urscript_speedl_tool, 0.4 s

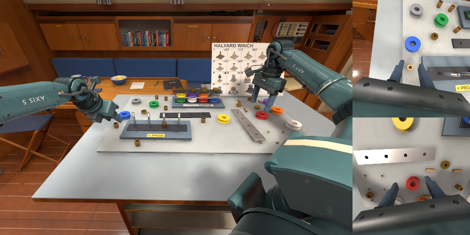R 351 291 542, 0 100 0, -23 0 97, 70. L -242 316 471, 13 81 57, 97 0 -23, 38. Base. Head -40 33. Camera 370, 0 55 83, 100 0 0

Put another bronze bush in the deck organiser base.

speedl(in_tool([-0.063, -0.004, 0.064, -0.01, -0.01, -0.12]), a=5) # right
rq_move(93) # right
speedl(in_tool([0.000, 0.000, 0.000, 0.00, 0.00, 0.00]), a=5) # left
rq_move(168) # left
set_base([0.000, 0.000, 0.000])
set_head([0.00, 0.00])
